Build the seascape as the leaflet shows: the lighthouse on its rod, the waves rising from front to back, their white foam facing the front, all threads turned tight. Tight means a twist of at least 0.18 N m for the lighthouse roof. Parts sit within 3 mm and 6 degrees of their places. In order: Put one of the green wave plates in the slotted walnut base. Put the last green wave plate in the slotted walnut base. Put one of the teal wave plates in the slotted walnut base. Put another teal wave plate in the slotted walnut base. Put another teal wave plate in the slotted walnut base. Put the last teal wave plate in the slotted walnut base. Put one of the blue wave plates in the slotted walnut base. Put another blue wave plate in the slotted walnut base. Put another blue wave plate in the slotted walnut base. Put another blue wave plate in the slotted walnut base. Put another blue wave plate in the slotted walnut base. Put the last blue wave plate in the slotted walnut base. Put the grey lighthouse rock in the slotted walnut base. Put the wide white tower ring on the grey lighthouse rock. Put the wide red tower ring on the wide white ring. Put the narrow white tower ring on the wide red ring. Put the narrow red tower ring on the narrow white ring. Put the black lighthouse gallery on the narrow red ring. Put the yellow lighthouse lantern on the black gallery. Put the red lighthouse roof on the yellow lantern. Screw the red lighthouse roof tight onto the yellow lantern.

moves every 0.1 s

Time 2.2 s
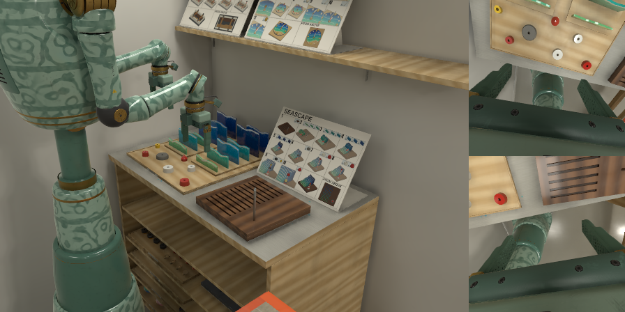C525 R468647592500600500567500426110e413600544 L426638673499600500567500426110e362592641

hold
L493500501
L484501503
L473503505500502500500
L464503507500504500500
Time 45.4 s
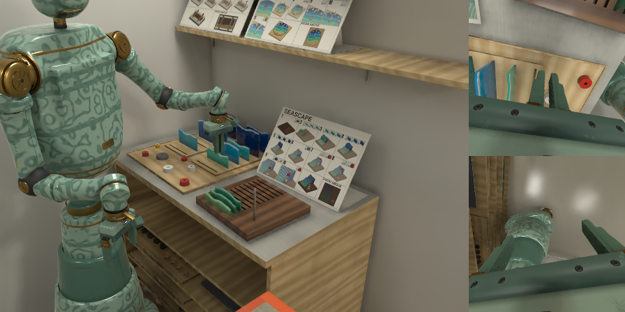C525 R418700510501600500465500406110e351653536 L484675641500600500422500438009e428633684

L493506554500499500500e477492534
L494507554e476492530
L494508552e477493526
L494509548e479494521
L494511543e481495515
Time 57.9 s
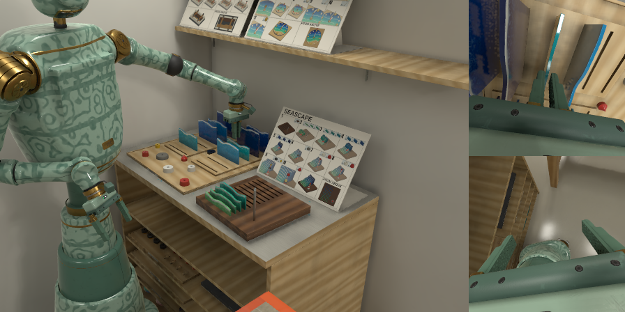C525 R408699540546587482464500407110e311644543 L502682698500600500422500437009e435603706

L499523498
L499526498
L500521499
L500513499
hold
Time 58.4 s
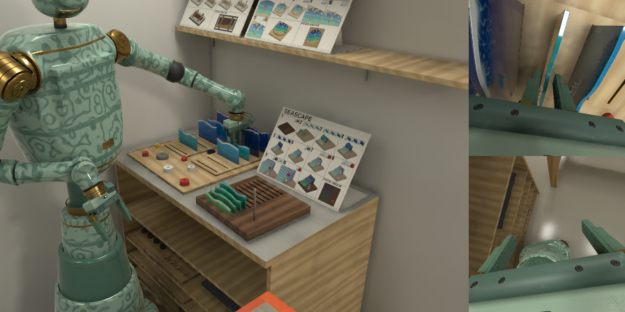C525 R408699540546587482464500407110e311644543 L502693697500600500423500437022e436609702

hold
hold
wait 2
L500499500500500500478
hold
hold
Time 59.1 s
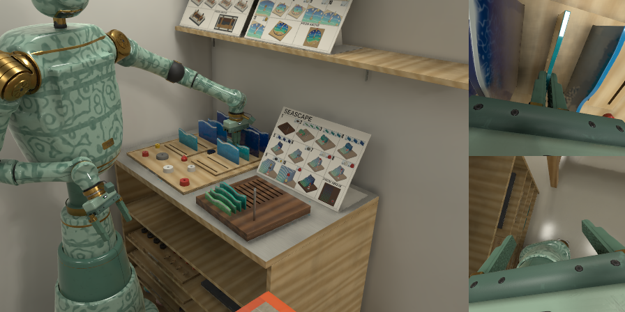C525 R408699540546587482464500407110e311644543 L502693697500600500423500437005e436609702

hold
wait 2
L499493500
L500485499
L502477495
L504472489
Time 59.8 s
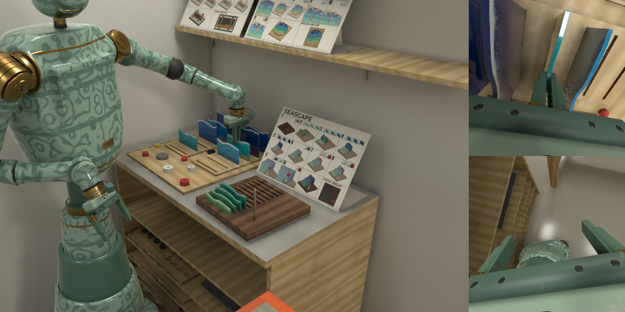C525 R408699540546587482464500407110e311644543 L503686696500600500423500437005e436606704

L507468479e505486504
L509467471
L510467463
L510469459
L509473456
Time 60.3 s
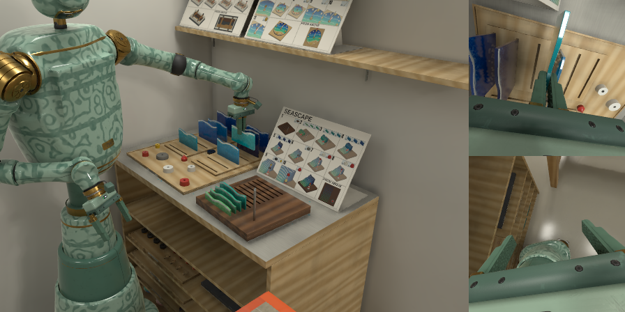C525 R408699540546587482464500407110e311644543 L507671680500600500423500437005e440601703

L507477454
L504482451500501500500
L501488449
L498494448
L496498448499501500500
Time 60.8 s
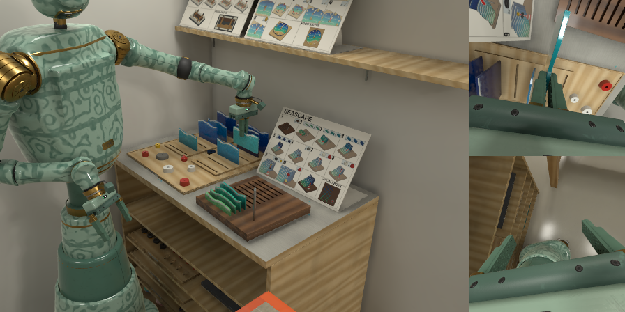C525 R408699540546587482464500407110e311644543 L509663651500600501422500437005e448603692

L494503449
L492507449
L492509449
L492510450
L492512450
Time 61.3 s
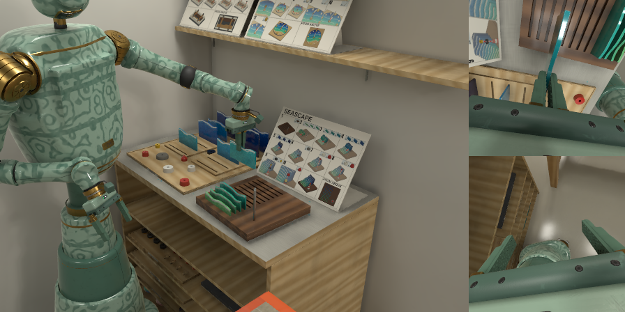C525 R408699540546587482464500407110e311644543 L505668624500600500422500438005e454609677

L492513450500501500500
L492515451
L492516452
L493518457
L494518464
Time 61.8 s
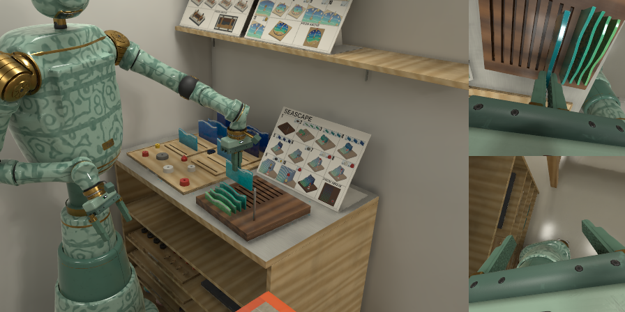C525 R408699540546587482464500407110e311644543 L502677600499600500421500438005e457614657

L496518474
L498517484
L499511493
hold
hold
